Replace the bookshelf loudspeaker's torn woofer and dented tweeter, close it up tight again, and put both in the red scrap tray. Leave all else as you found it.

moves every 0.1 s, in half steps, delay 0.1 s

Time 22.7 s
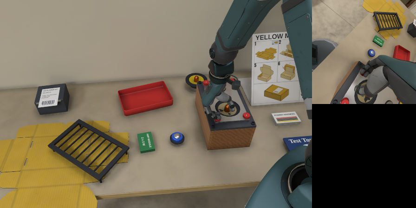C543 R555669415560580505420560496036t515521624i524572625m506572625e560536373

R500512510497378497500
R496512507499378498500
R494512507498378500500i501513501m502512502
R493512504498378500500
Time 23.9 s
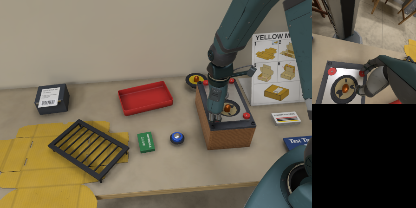C543 R553667418536580548452560436045t515521624i525583626m507580627e559532369

R503500497500620500500i499492499
R501500496500622500500m500498500
R501500496500622500500m500499500
R499500496500620500500
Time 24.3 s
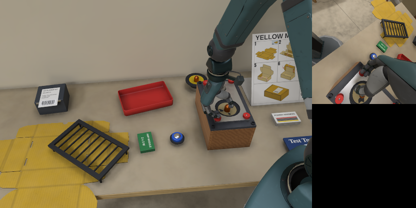C543 R554667415560580502420560498037t515521624i524573625m507573625e560534371

R499500496500620500500
R499502496500620500500
R499502498500620500500
R496500499500620500500
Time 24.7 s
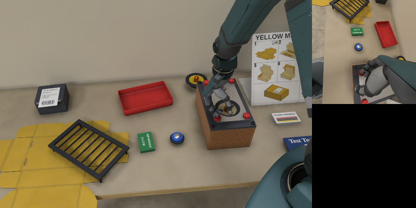C543 R554667413539580454448560560037t515521624i524573625m507573625e562535373

R494500499500622500500
R494500499500620500500
R496500499502612500500
R498500500502572500500
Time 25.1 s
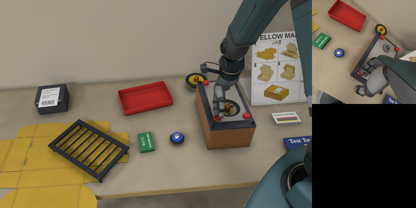C543 R551667412496579439506561579037t515521624i524573625m507573625e565534372

R500500500500526500500
hold
hold
R498500501500548500500
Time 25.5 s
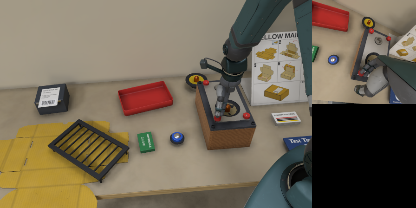C543 R550667412477580444531560574037t515521624i524573625m507573625e565533371

R496500501500598500500
R498500501500620500500
R497500503500620500500
R499500504500620500500
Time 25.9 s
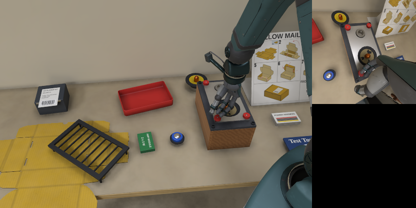C543 R548667414447580472570560538037t515521624i524573625m507573625e566532370

R499500504500620500500
R501500504500620500500
R501500504500622500500
R501504504500622500500
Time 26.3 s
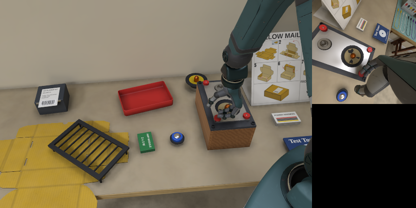C543 R548667416445580523574560469037t515521624i524573625m507573625e564531368

R501508504500612500500
R500516506500572500500
R498520508500520500500
R495514503500454500500
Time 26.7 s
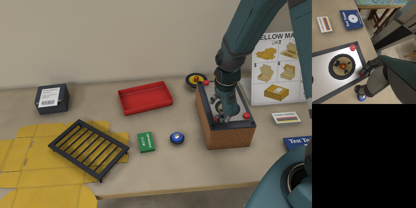C543 R549669419470580552540560431036t515521624i524572625m507572625e561532369

R492508500500404500500
R493506496500382500500
R495506495500378500500i501504501m500504501
R496506491500376500500i501505501m500505502
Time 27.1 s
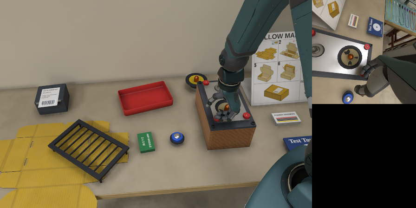C543 R547670417444580522574560470033t515521624i523569625m506569624e563533370

R498506491502376500500m500506502
R500506490502376500500i500506502
R502506490500376500500m500507502
R504506491500378500500i500507502m500508502
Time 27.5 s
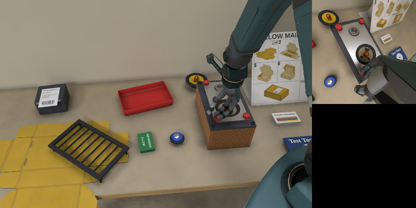C543 R547670414445580477573560532033t515521624i524570625m506569625e565533371

R507508489500378500500
R508508492498376500500i501508501m500508502
R510508492498378500500i501509501m500508502
R512508495498378500500m501509502
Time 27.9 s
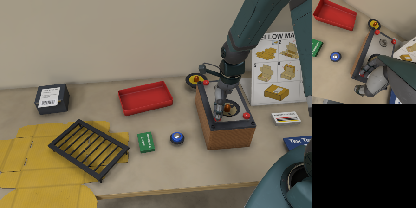C543 R550669411490580441513560579034t515521624i523570625m506570625e565535373

R513508497498376500500i501509501
R512508501498376500500i501509501
R512510503498378500500i501509501m500508502
R509510504498376500500m500508502
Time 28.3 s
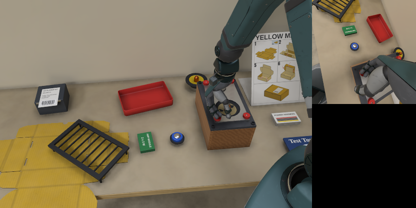C543 R554669412540580456447560560035t515521624i524571625m507572625e562536374

R509510506498376500500i500510501m500509502
R506510508498378500500
R506510510498378500500
R502510509498378500500
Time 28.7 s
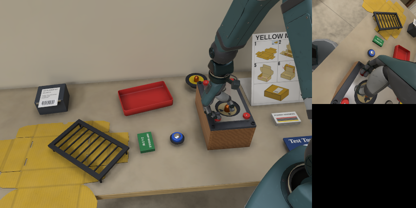C543 R555669415560580498420560505036t515521624i524572625m506572625e560536373

R500510508498376500500
R498510508498376500500
R496510507498378500500
R495510505498376500500
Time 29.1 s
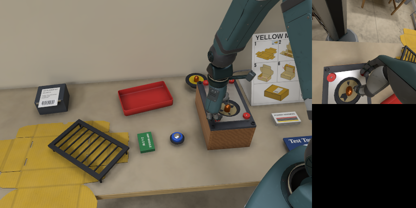C543 R554669419535580550453561436036t515521624i523572625m506572625e559534371

R495508503498386500500
R497498497498426500500
R500486492500480500500i502510500
R502486492500542500500i502508500m501506502
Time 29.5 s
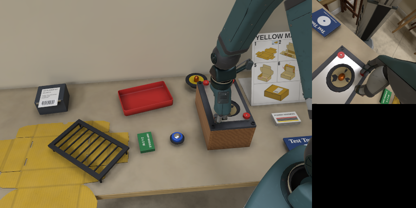C543 R551668420499580560502560420040t515521624i524576626m506576626e560533369

R503494495500592500500i501500500m500498500
R504500499500616500500i499493500m500493499
R504502499500622500500i499492500m499493498
R503500497500620500500
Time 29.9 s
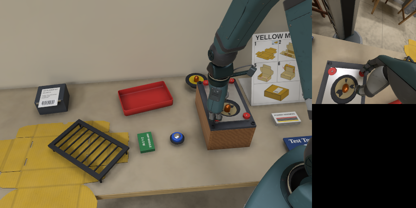C543 R553667418531580552459560431042t515521624i525579626m507577627e559532369

R503498497500620500500i500497499m500498499
R501500496500620500500
R501502496500614500500i500499500
R500500498500572500500
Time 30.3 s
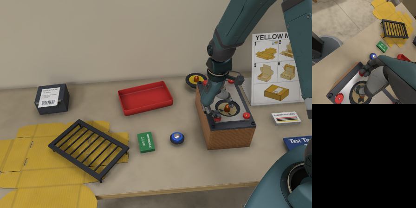C543 R554667415560580502420560497036t515521624i524572625m506572625e560534371

R500500500500526500500
R500500498
hold
R500500500500508500500
